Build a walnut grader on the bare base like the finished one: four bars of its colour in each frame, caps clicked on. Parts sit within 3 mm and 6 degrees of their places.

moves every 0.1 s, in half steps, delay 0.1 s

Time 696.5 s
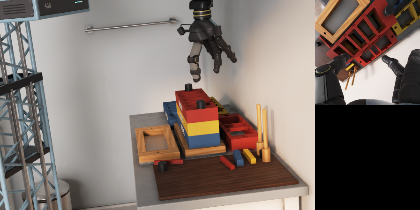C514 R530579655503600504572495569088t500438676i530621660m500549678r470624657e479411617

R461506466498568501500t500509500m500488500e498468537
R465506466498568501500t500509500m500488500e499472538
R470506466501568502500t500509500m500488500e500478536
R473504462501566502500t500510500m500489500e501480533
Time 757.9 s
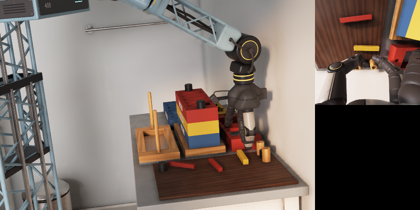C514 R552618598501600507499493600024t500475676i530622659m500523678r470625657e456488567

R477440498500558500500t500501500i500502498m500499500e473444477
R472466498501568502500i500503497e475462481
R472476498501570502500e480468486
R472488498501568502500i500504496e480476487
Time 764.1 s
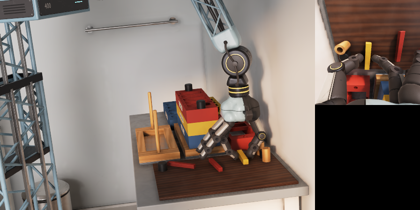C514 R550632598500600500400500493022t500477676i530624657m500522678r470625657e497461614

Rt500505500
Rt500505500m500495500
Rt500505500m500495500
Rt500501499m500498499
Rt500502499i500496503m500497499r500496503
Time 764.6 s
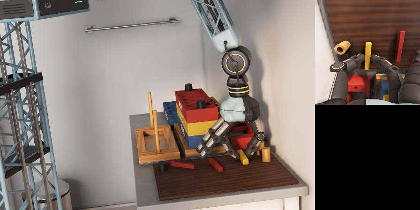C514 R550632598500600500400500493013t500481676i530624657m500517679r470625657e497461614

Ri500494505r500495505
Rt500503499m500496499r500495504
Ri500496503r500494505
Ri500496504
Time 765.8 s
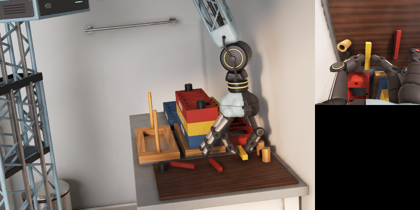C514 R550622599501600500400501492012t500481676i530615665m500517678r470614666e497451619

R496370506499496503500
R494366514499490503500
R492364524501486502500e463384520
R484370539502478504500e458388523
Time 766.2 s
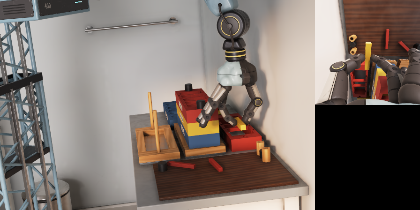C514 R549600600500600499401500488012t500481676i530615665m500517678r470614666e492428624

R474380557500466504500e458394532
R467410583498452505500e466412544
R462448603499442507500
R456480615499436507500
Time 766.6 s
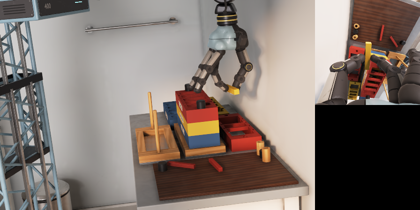C514 R543578613499600498407498463012t500481676i530615665m500517678r470614666e484410631

R460496618497432508500
R467498623496432506500
R473500627496434506500
R478500627496434506500e508486576
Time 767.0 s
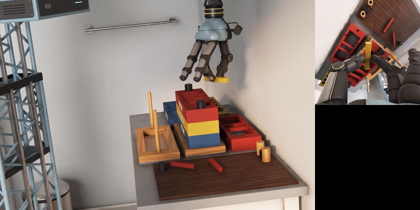C514 R535577637496600495434494426012t500481676i530615665m500517678r470614666e485404646

R483500624495434504500
R487500629497436504500
R490500634496438502500
R496500638496442502500e503498597
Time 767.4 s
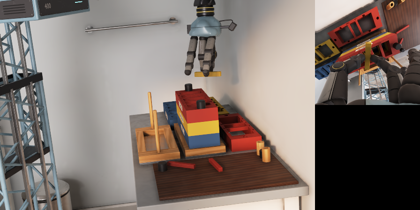C514 R532577662497599490473490404012t500481676i530615665m500517678r470614666e486403664

R501500638496448500500e502502595
R510500638496460500500e503508588
R516500637498472501500
R523508633500484500500
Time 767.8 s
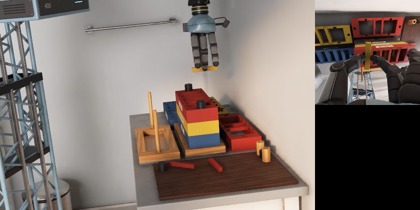C514 R532577690500599486506487401012t500481676i530615665m500517678r470614666e487404682

R529524626500492500500
R528556611
R523590587e536588565
R517618556e542604553
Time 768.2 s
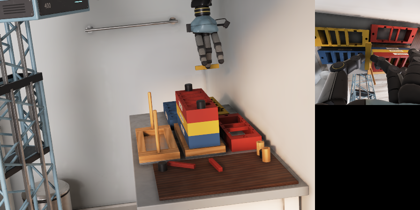C514 R537584714500599486512486402012t500481676i530615665m500517678r470614666e491416697

R510630533e541612547
R505630520e535610541
R503624510e529604532
R503602501e520586523
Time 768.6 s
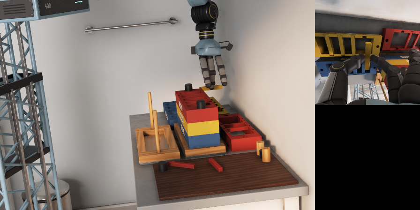C514 R539609721500599486512486402012t500481676i530615665m500517678r470614666e499438705

R500572496e512562516
R500540496e505534511
R499516498e502512504
hold
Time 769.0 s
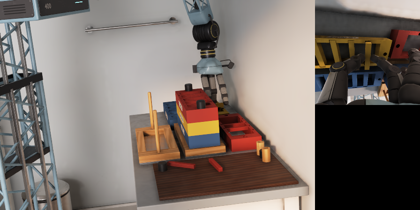C514 R539623721500599486512486402012t500481676i530615665m500517678r470614666e501447707

hold
hold
hold
hold
hold
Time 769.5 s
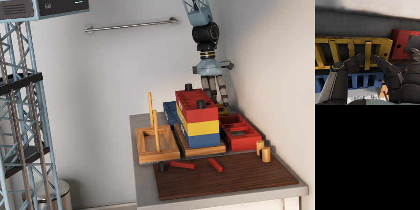C514 R539623721501599486511486402012t500481676i530615665m500517678r470614666e501447707

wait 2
R500504500
R500508500
R498508501
hold
R499502498504500500500
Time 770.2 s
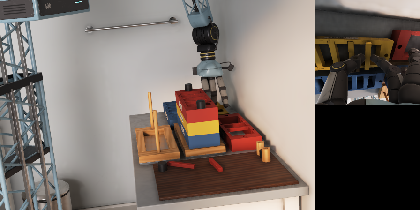C514 R539624721501599487511487402012t500481676i530615665m500517678r470614666e501448708

R500504496509500500500
R501504493514500502500
R501500493514500502500
R500500496512500501500
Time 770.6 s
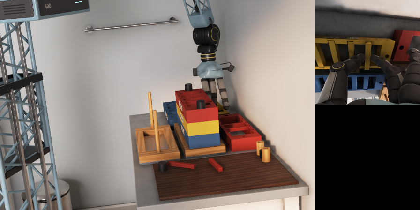C514 R540625721500600494511494401012t500481676i530615665m500517678r470614666e503448699

R499502498
R500508500
R500512500
R500516500
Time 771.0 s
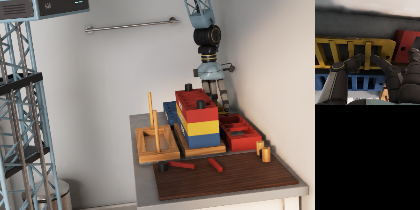C514 R540626721500600496512496401012t500481676i530615665m500517678r470614666e504449697

R500514500t500502500r500504497
R500508500t500501500m500499500r500501499
R500502500t500499500m500501500r500499500
R500500500r500499501
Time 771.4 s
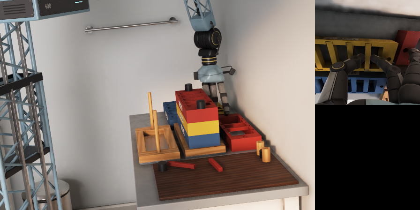C514 R540628721500600496512496401013t500481676i530615665m500518679r470614666e504451697

Rt500499500m500501500
Rt500499500m500501500
Rt500497500m500503500
hold
Ri500505497m500501500r500505496
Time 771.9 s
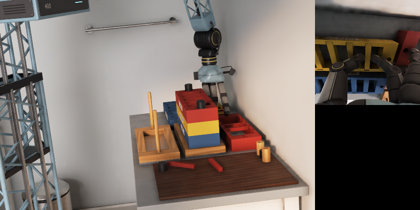C514 R540628721500600496512496401018t500479676i530615665m500520679r470614666e505451697

Ri500507495r500507494
Ri500507495r500507494
Ri500504496r500506495
Rr500504496
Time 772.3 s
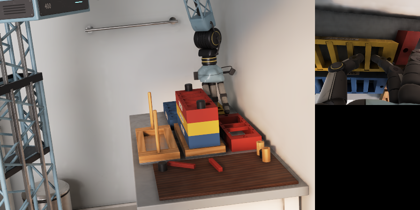C514 R540628721500600496512496401020t500477676i530621660m500521679r470621660e505451697

hold
hold
R500486500i500501499
R500468500r500501499
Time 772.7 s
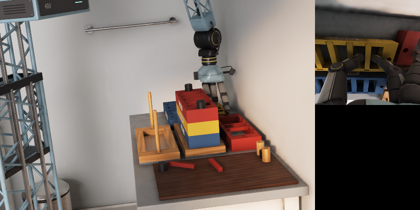C514 R540628721500600496512496401020t500477676i530624657m500521679r470624657e504451697

R500440500
R497420499e485430483
R499396498e480412477
R497384499e473402471
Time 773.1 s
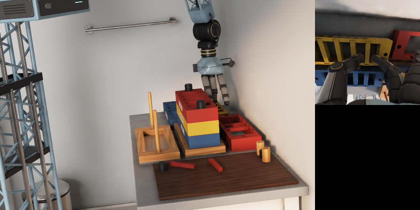C514 R540615721500600496512496401020t500477676i530624657m500521679r470624657e501437695

R497376499e467398469
R495386498e465410470
R486440498e480450486
R477502498e497496504
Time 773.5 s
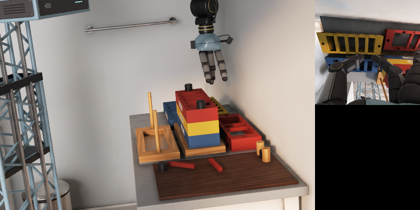C514 R539592720501600497511496401020t500477676i530624657m500521679r470624657e495420690

R475538499e509522513
R484536499e507522514
R490518498e504512509
R495506498e502506504
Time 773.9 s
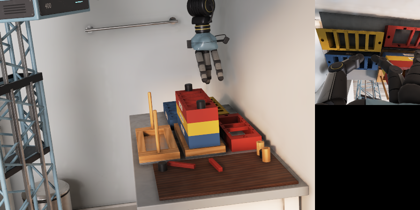C514 R535598720500600496512496401020t500477676i530625657m500521679r470624657e496423693

hold
R498502501
hold
hold
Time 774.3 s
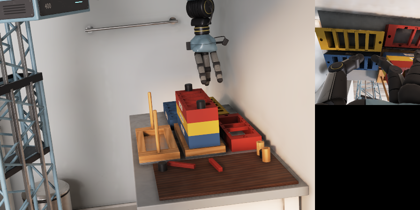C514 R535598720500600496512496401020t500477676i530625657m500521679r470624657e496423693

hold
Rt500490504m500510503
Rt500467507m500532506
Rt500444504m500555503
Rt500445497m500556496
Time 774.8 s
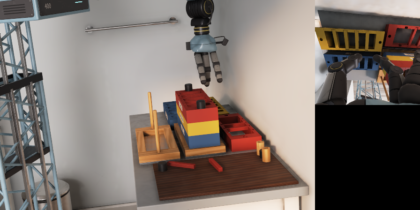C514 R534598720500600496512496401059t500459682i530625657m500542684r470624657e496423693

Rt500457492m500539493
hold
hold
Rt500496498m500502499
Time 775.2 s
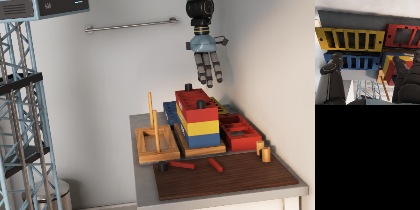C514 R534598720500600496512496401152t500410677i530625657m500590679r470624657e496423693

R500496500t500500499m500499500
R500484500t500505500m500495500
R500466496500498500500t500508500m500492500
R499446476500492500500t500510500m500490500
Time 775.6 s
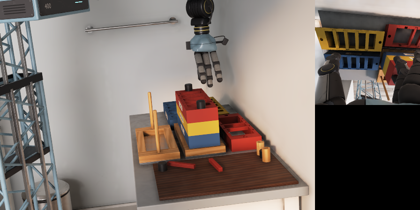C514 R535596720500600496512496401152t500411677i530625657m500586679r470624657e495421692

R497436448500482500500t500510499m500490499
R495450409500468500500t500508499m500490499e486452418
R492472379498456501500t500507499m500490499e493468399
R492488361498452501500t500506500m500490500e496480388
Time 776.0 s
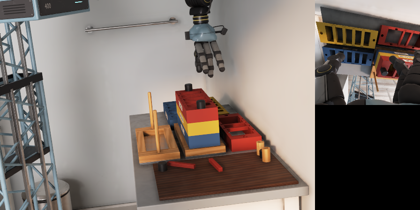C514 R534586708501600496527496404126t500423676i530625657m500573678r470624657e492412678

R492492361500450500500t500507500m500490500e491484386
R492490361499450498500t500507500m500489501e486484385
R489490360499450498500t500508499m500489500
R491490364500452500500t500508500m500489500
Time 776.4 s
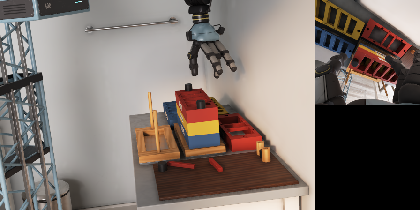C514 R533584680503600496559495419106t500431676i530625657m500560678r470624657e490408655

R492490366498454501500t500508500m500489500
R492490370498454501500t500509500m500489495e466498381
R493490377499456498500t500509500m500488490e460500382
R494492378499458498500t500509500m500489486e454504380
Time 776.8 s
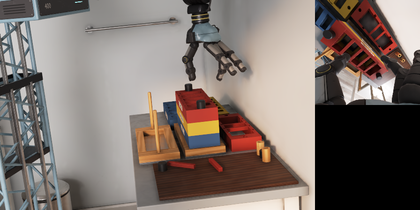C514 R531582654504600496582494443082t500440676i530625657m500545675r470624657e483408631

R494492383499458498500t500509500m500490487
R495492385500458500500t500509498m500491492
R493492385500460500500t500510493m500490497
R492492384500460500500t500511488m500490499
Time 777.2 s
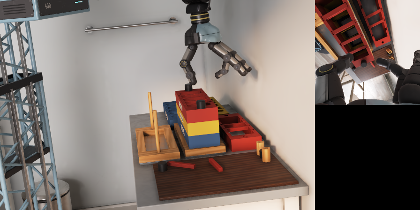C514 R531580630506600498595493470058t500450675i530625657m500532661r470624657e473410609

R494492383499458498500t500511484m500494499e428524388
R495492380501458497500t500510488m500495500
R491512382502458499500t500509493m500496500
R493544385500460500500t500507498m500496500
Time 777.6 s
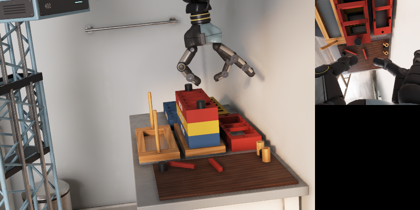C514 R530579607507600500600493498034t500465658i530625657m500523660r470624657e458416587

R495584407500466500500t500506500
R498612432499474498500t500505501e501604444
R499628456499484498500t500506501e519610462
R498636474499490498500e533608482
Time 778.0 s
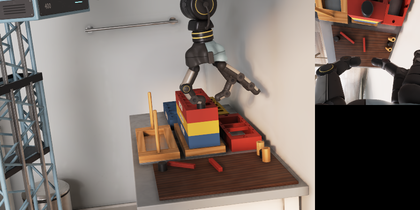C514 R529596590507600502598493520024t500472658i530625657m500520660r470624657e456436574

R500634487499494498500t500505500e540604496
R500626496t500500499i500498502m500498499r500498502e540594505
R502602499t500501500i500501500m500500501r500501500e536578509
R500572500i500501500m500499500r500501500e524554508
